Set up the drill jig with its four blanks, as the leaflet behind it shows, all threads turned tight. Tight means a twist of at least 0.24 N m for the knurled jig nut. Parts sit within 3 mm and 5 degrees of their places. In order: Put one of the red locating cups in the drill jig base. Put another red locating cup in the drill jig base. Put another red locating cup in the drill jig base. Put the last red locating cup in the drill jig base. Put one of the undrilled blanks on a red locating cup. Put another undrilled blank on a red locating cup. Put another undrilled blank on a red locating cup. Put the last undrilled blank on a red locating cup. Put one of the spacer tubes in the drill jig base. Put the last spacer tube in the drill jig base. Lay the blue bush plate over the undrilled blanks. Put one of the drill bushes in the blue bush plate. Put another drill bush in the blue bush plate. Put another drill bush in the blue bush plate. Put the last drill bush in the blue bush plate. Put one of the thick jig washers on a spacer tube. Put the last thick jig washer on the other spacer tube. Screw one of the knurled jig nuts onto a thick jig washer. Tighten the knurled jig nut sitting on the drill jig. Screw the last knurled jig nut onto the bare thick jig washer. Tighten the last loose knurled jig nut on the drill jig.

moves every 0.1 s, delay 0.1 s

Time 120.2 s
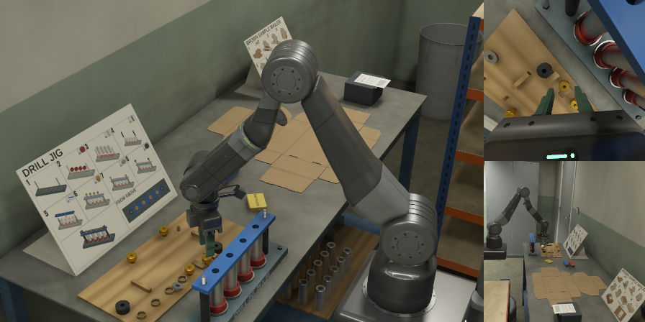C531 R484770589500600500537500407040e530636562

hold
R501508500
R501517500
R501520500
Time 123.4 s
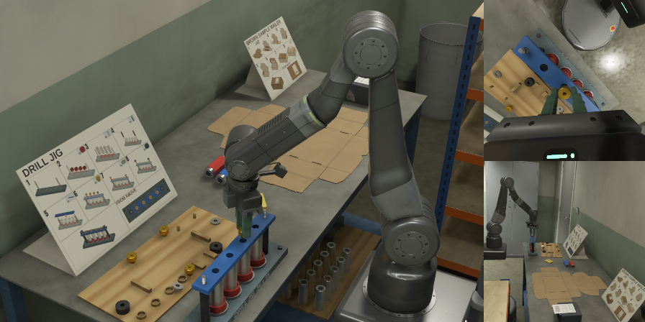C531 R507743573500600500537500407025e565617550

R500507500
R500507500
R501506500
R501507500
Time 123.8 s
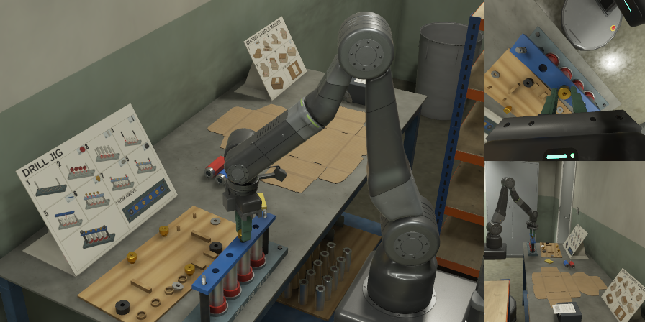C531 R507746573500600500538500407025e563617550

R501507500
R501504500
hold
hold
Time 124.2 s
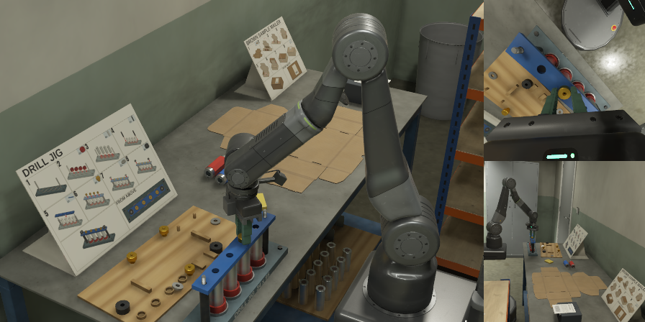C531 R507749573500600500538500407025e561618551

R501500500500500500510
R501500500500500500509
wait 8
R500500500
hold
hold
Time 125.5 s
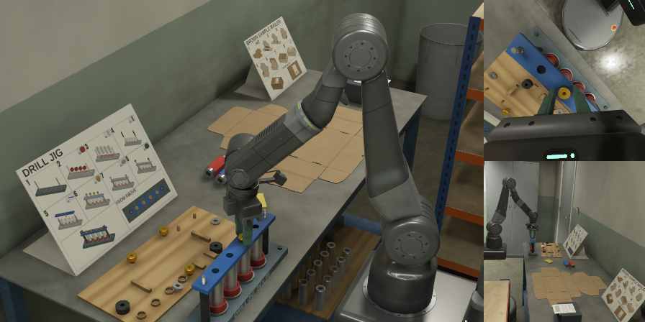C531 R507749573500600500538500407034e561618551

hold
R500491500
R496483500
R483485503
R468494506500500500506
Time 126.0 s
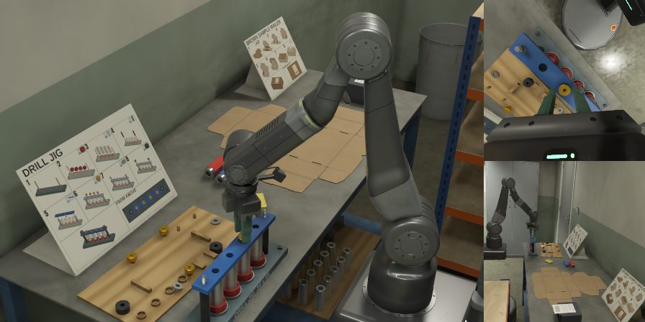C531 R506745573500600500538500407034e563617550

R452506509
R443515510
R446529510
R456540509
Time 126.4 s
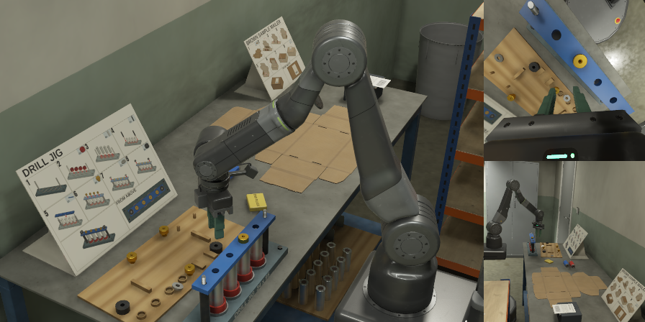C531 R487747576500600500538500407034e549623552

R473544506
R487541503
R496530501
R500519500
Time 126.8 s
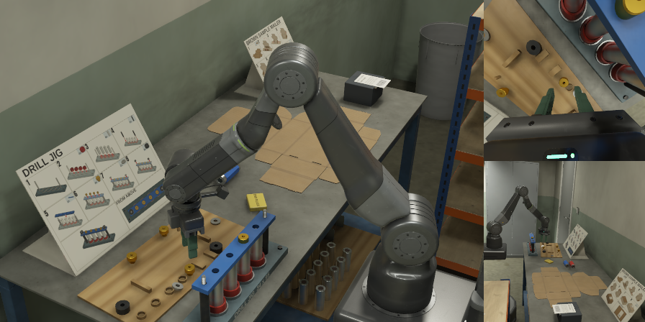C531 R474764579501600500538500407040e530635555

R501509500
hold
hold
R502499500
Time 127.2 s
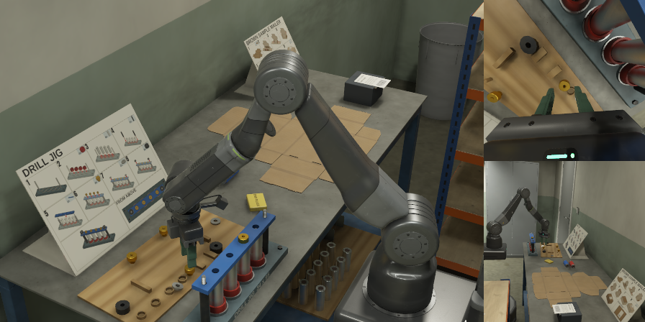C531 R473770579500600500538500407040e526638556

R502501500
R501508500
R501516500
R501519500
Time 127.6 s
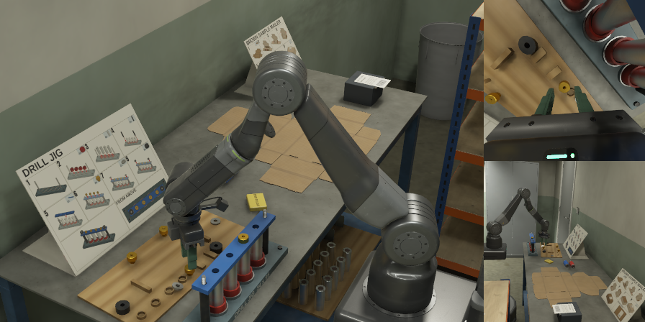C531 R474772579500600500538500407040e525639556

R501515500
R501508500
hold
hold
